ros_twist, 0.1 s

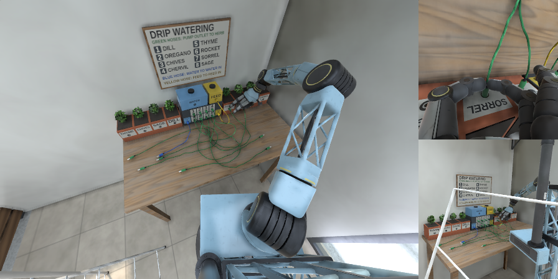R 861 -86 858, 1 38 -93, -41 85 34, 0, tips 0 -16 159, 30 101 173, 0 8 159, -30 101 173. Base. Head -2 54. Camera 14 201 1605, 59 -2 -81, -3 -100 0

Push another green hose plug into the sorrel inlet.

twist: {linear: {x: -0.039, y: -0.014, z: 0.008}, angular: {x: 0.00, y: 0.00, z: 0.00}}
gripper: {position: 0.015}
thumb: {thumb_x: 0.000, thumb_y: -0.013, thumb_z: 0.008}
index: {index_x: 0.000, index_y: 0.036, index_z: -0.028}
middle: {middle_x: 0.000, middle_y: 0.026, middle_z: 0.008}
ring: {ring_x: 0.000, ring_y: 0.016, ring_z: -0.005}
cmd_vel: {linear: {x: 0.000, y: 0.000}, angular: {z: 0.00}}
head: {pan: 0.00, tilt: 0.00}
